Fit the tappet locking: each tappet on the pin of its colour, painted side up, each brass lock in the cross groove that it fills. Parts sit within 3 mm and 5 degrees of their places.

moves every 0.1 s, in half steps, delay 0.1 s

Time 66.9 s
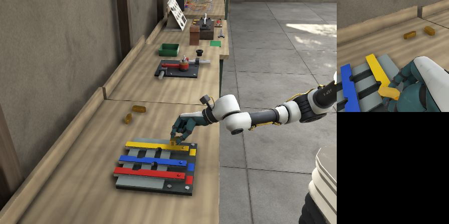C529 R503659483446572457438500579006t516532624i516561625m507545563r490542556l478541551e625634493

R463496458500462500500
R464496460500462500500
R463496458500460500500t504517495r500501500
R465496458500460500500
R465496458502462499500
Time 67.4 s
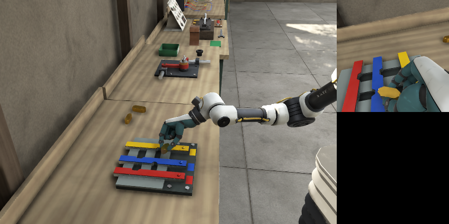C529 R493659472463572441415500553006t516532624i516561625m507545563r490542556l478541551e613636489

R465496458502462499500
R468494461500464500500
R472494466501470502500
R480500475501478502500t501517494
R489506483500486500500
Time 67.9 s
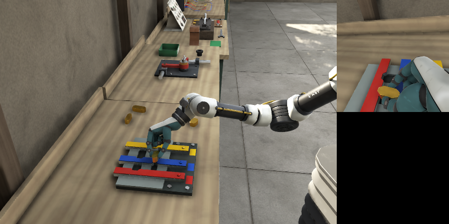C529 R484659461485572432402500521006t518532624i516561625m507545563r490543556l478541551e595635481

R496506491500492500500
R500500496
hold
hold
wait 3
R504496499
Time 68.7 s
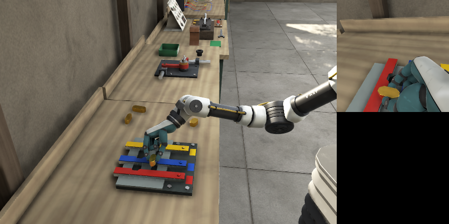C529 R483661459489572431401500516006t517532624i516561625m507545563r490543556l478541551e593635479

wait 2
R504496499496500501500
R504498500492500501500
R504500500488500502500
R504502500486500503500t501516495
R504506500488500502500
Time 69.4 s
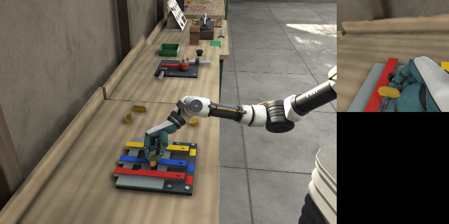C529 R484661459489568428401500516006t517532624i516561625m507545563r490543556l478541551e594635481

R504508500492500501500
R504508499
R502508499
R502506499
R503500501
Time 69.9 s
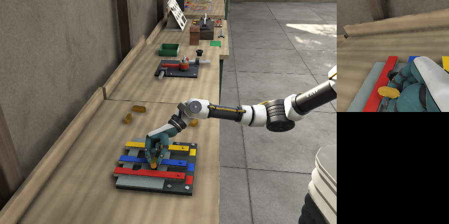C529 R484664460488563423401500516006t517532624i516561625m507545563r490543556l478541551e594634481

R504498505
R504498505
R503502503503500501500
R502504499504500500500
R503506497508500499500
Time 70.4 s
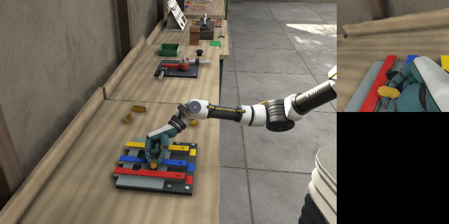C529 R484665461488563424401500516006t517532624i517561626m507545563r490543556l478541551e594634481

R503504497512500498500
R502502495514500497500
R502500495514500497500
R502498495512500498500
R503498497510500498500
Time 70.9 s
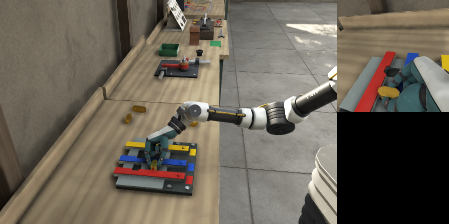C529 R484667460489571430401500516006t517532624i517561626m507545563r490543556l478541551e594636479

R503498497
hold
hold
hold
Rt500508498i501491498
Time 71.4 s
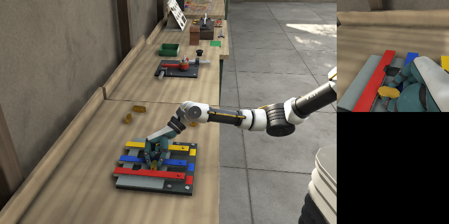C529 R484668460490574433401500516006t517532624i516561626m507545563r490543556l478541551e594636477

Rt501500500i500499500
Rt500498500i500502500
Rt500496500i500504500
Rt500494500i500506499m500499503r500499502l500499501
Rt499495500i499505499m500500506r500498504l501497503
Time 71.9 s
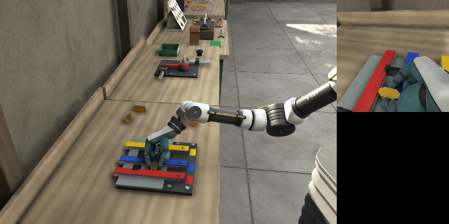C529 R484668460490574433401500516010t517529624i516564626m507545563r490543556l478541551e594636477

Rm500500506r500499503l500498505
Ri499501500m500500506r500499506l500499503
Rt499500500m500499505l500500502
Rr500499505l501500502
Ri500499500r500500502
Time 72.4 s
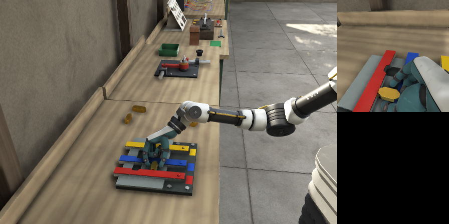C529 R484668460490574433401500516017t516525624i515570625m507544572r490541563l478539556e594636477

Rm499500501r500500502l501500502
Rl500500502
R501486497t500493500i500506500
R501464497
R508448510496502501500t500495500l500500501
R521448533491508504500m500500501
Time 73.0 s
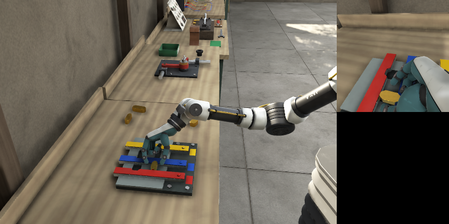C529 R484663460489574433401500516025t515519624i515574625m506543574r490540566l479539559e594636478

R532462552484512504500
R539480562481516505500
R535494559481516505500
R528498547484512504500
R518498530491508504500
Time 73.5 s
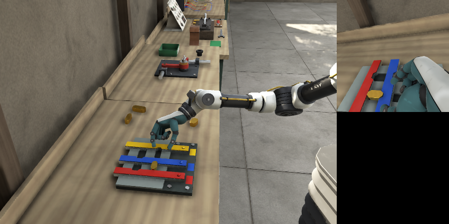C529 R491657474478563425404500527026t515518624i515575625m506543574r490540566l479539560e605628495

R508498510496504501500
R502498499
hold
hold
hold
hold
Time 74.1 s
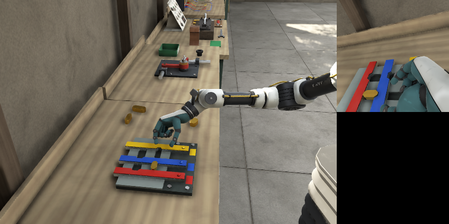C529 R493657477476560424405500530026t515518624i515575625m506543574r490540566l479539560e609625499

B498496496
B496490490
B493483483
B489478476
B486472470
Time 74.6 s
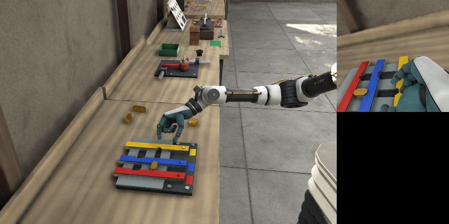C529 R497657487473560425406500534026t515518624i515575625m506543574r490540566l479539560e613625504

B485468467
B484466464
B483466463
B483465462
B484467465
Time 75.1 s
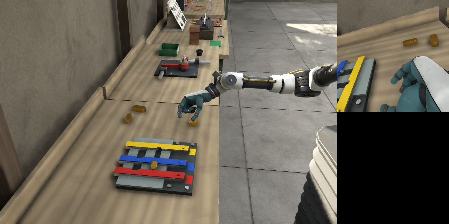C529 R518657524463560429411500546026t515518624i515575625m506543574r490540566l479539560e634625524

B485470468
B488475473
B491480478
B493485484
B496492492
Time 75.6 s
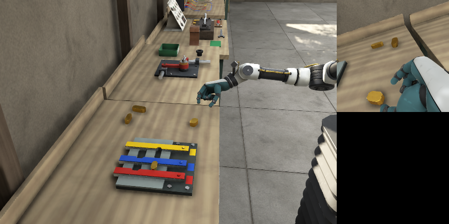C529 R539657551456560433416499555026t515518624i515575625m506543574r490540566l479539560e655625540

hold
hold
hold
hold
hold
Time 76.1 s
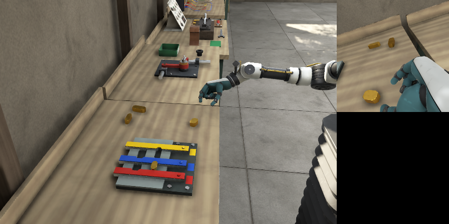C529 R540657552456560434417500556026t515518624i515575625m506543574r490540566l479539560e658625542

hold
hold
hold
hold
hold
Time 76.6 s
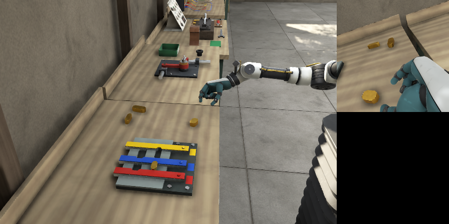C529 R540657553455560434417500556026t515518624i515575625m506543574r490540566l479539560e658625542

R484498480504498499500
R469500463509496495500
R452504447512496491500
R446512441514496491500
R449526444512496493500
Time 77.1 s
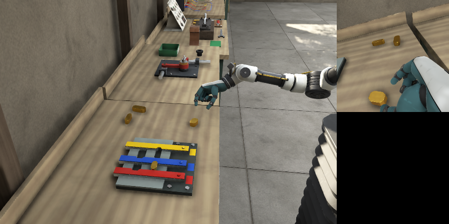C529 R533659545460566437416500553026t515518624i515575625m506543574r490540566l479539560e651631536

R459538454511496494500
R475542469507498495500
R487538482
R496532491502500499500
R500522496
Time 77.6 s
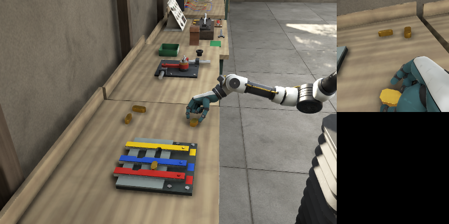C529 R525669537464571440414500552026t515518624i515575625m506543574r490540566l479539560e638639522

R501510497
hold
hold
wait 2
R503496501t500505500i500496500
R504496500
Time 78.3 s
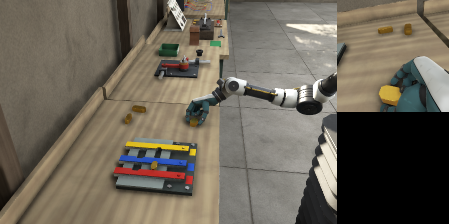C529 R525672537464572440414500552026t515518624i515575625m506543574r490540566l479539560e638640520

Rt500505500i500496500
Rt500504500i500496500
Rt500504500i500496500
Rt500504500i500496500
Rt500504500i499496500
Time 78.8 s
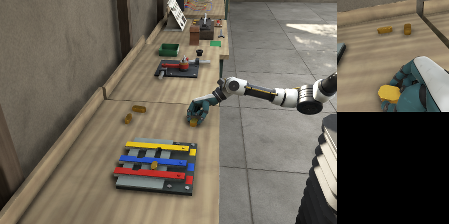C529 R525672537464572440414500552016t515525624i516569625m506543574r490540566l479539560e638640521

Rt500501500i500495500
Rt500502499i500497499
Rt500509498i501492498m500500498r500500498l500501498
Rt501516496i502486496m500500497r500500497l501500497
Rt501518495i502484495m500500497r500500497l501501497
R502492499i502483495m500500497r500500497l501501497
R501470497t502517495m500500497r500500497
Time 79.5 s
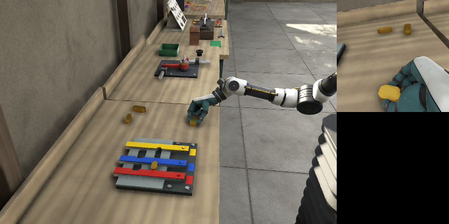C529 R525672537464572440414500552011t515529624i516566625m506543572r490540564l479539557e638640521

R498446494m500500497r500500497l500500498
R488434475502502499500m500500497r500500497l500500498
R475436452500504500500
R460458423500508500500m500500497r500501497l500501498
R450482408500510500500
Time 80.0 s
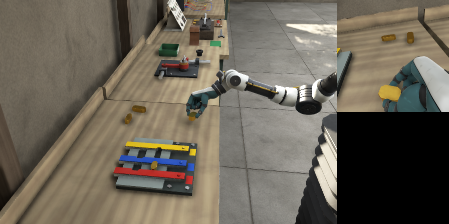C529 R523661532463572441415500553011t514529624i515566625m506543567r490540559l479540553e636640519

R445494401500510500500m500500497l500501498
R447496405500510500500m500501498r499501498
R455496414501510502500
R463496426501508502500
R474496448500506500500
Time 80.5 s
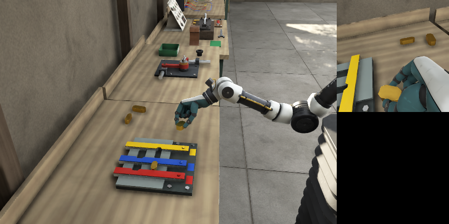C529 R508659507458572445421500561011t515529624i515566625m506544563r490542556l478541551e621645490

R483498466
R491498482
hold
hold
hold
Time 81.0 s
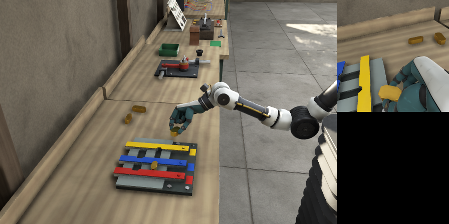C529 R504659501457572446422500562011t515529624i515566625m506544563r490542556l478541551e619645486

R503496497 B501498503
B503492513
B506483528
B510475542
B514468554
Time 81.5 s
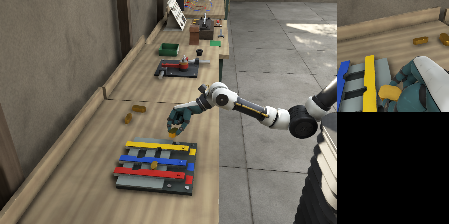C529 R501659497459572444419500559011t515529624i515566625m506544563r490542556l478541551e616645488

B517463562
B518459569
B519457572
B519458572
B518460569
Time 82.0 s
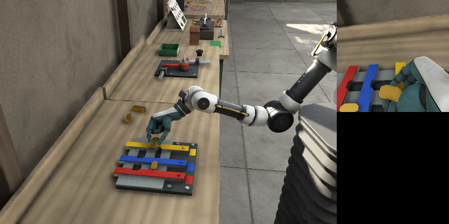C529 R482659481474572436408500538011t515529624i515566625m506544563r490542556l478541551e596645498

B516463563
B513469552
B510476541
B507484527
B503492514
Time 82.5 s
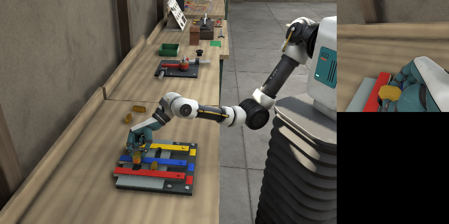C529 R469660461489572431401501517011t515529624i515566625m506544563r490542556l478541551e577645502

hold
hold
hold
hold
hold
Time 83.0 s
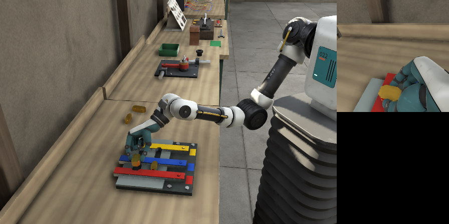C529 R469659458490572431401500515011t515529624i515566625m506544563r490542556l478541551e575645503

hold
hold
hold
hold
hold
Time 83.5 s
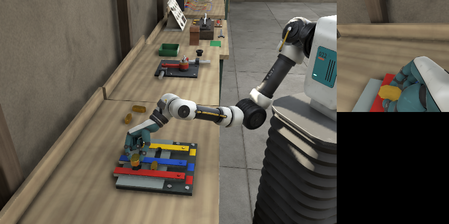C529 R469659459490572431401500515011t515529624i515566625m506544563r490542556l478541551e575645503

R503496501506502500500
R503496501510502498500
R503498501515502499500
R503502503516502498500
R503506501515502499500
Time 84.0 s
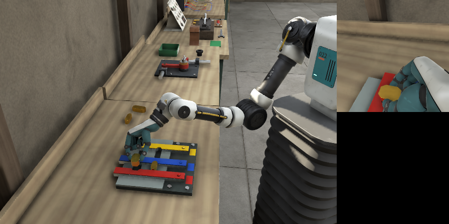C529 R469660459490576436401500516011t515529624i515566625m506544563r490542556l478541551e575644501

R502510499509502501500
R504512499
R504510500
R501504497
R500500496
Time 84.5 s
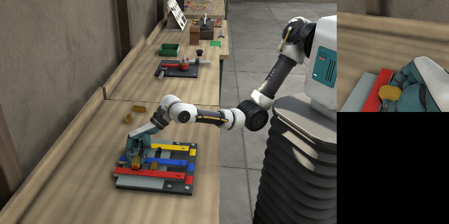C529 R469664459489581442401499517011t515529624i515566625m506544563r490542556l478541551e576644499

R502496493
R502498495
R503502497
R502504499497500499500
R503506501492500501500
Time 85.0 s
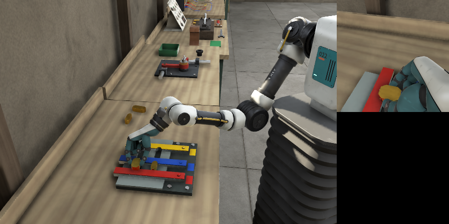C529 R469665459489581442401500517011t515529624i515566625m506544563r490542556l478541551e575644499

R503506503488500502500
R504506505486500503500
R503504503486500503500
R503502503488500502500
R503500501490500502500
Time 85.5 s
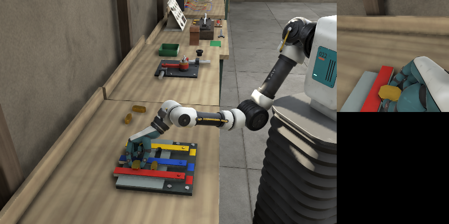C529 R469667459489574434401500517011t515529624i515566625m506544563r490542556l478541551e577646502

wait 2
R504496499
hold
Rt501513497i502487497m500501499r500501500
R502496499t501504499i501496499m500500499
Rt500499500i500501500m500499500r500499500
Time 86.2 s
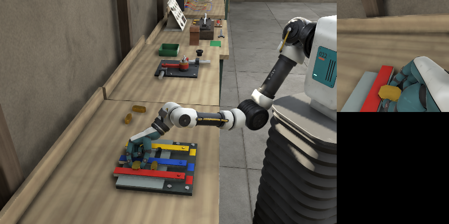C529 R469668459488571431401500517012t515529624i515566625m506545563r490542556l478541551e578646504

Rt500497500i500503500m500499501r500499500
Rt500495500i500504500
Rt500493500i500505500m500500505r500499504l500500503
Rt500495500i500503500m500500506l500499503
Rm500499507r500499507l501498506
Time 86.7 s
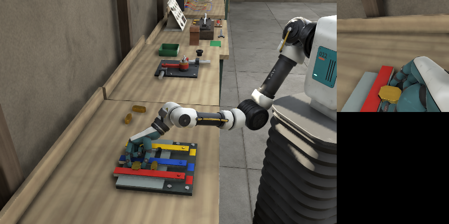C529 R469668459488571431401500517019t514523624i515572626m506544565r490541557l478541552e577646504

Rm500500506
Rt501500500m500500502r500500504l500500503
Rm500500502l500500502
Rm500500502r500500502l500500502
Rr500500502
R504492499t500497500i500502500
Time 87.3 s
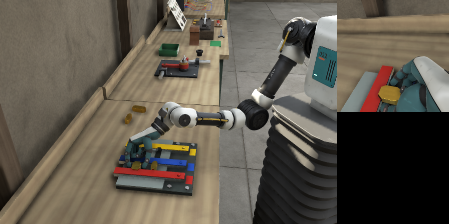C529 R469668459488571431401500517022t515521624i515573626m506543573r490540566l479539559e577646504

R504472499
R503450503500502500500t500498500
R507444525500514500500
R512456549498526501500
R516476565496534501500
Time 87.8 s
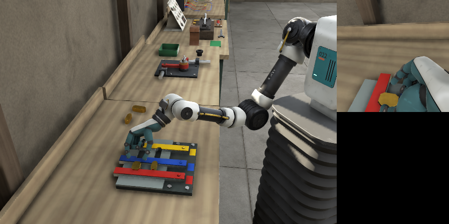C529 R469659463483571432403500524026t515518624i515575626m506543574r490540566l479539559e578646504

R514488572496538501500
R515496573498538501500
R515498573499538503500
R516498571499538503500
R516498571497540503500
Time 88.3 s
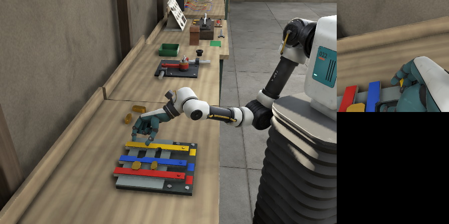C529 R472657485458569441418500558026t515518624i515575626m506543574r490540566l479539559e588651513

R514498572497540503500
R515498573498540501500
R514496572498540501500
R514496572499540503500
R514498572500540504500
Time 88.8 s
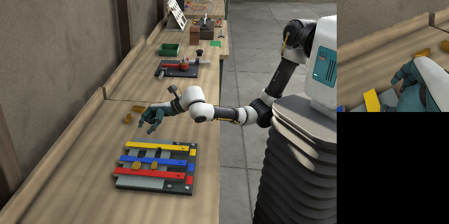C529 R475657503440567456441500581026t515518624i515575626m506543574r490540566l479539559e592653518

R514498572499540503500
R514498570499540503500
R514498570499538503500
R514498570501538502500
R512498570501540504500
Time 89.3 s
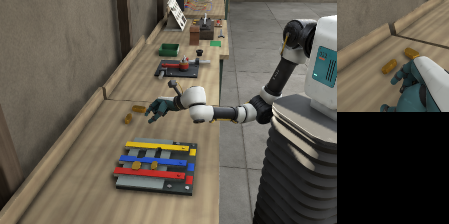C529 R478657525426564482477500597026t515518624i515575626m506543574r490540566l479539559e593652526

R512498570501540504500
R511498569499540503500
R511496569499540503500
R511496569501540504500
R510498565503536503500
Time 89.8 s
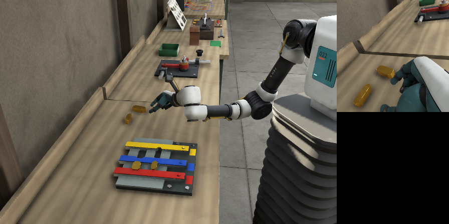C529 R480657543422562507509501600026t515518624i515575626m506543574r490540567l479539559e590651531

R509498558501534502500
R507496547501528502500
R506496534501520502500
R504496516500510500500
R501496504500504500500
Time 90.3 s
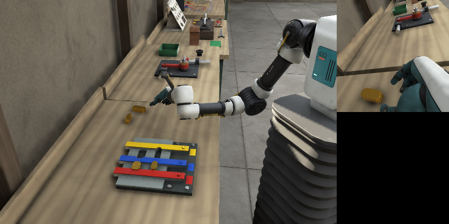C529 R481657557425560527533500594026t515518624i515575626m506543574r490540567l479539559e585648535

hold
hold
hold
hold
R484496508497500493500
R465498520494500483500
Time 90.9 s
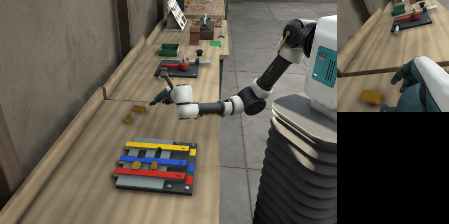C529 R481657557425561527534500594026t515518624i515575626m506543574r490540567l479539559e584648535

R446502531493500475500
R436512535492500473500
R437524532490500474500
R450534525492502478500
R468536516494502485500
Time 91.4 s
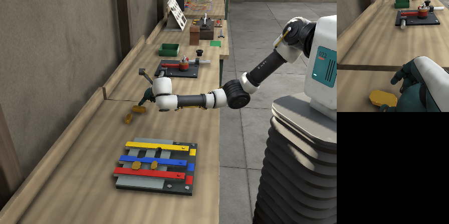C529 R466662566441577522535500594026t515518624i515575626m506543574r490540567l479539559e567639533

R484534508497500493500
R497530503
R502524499
R502512499
hold
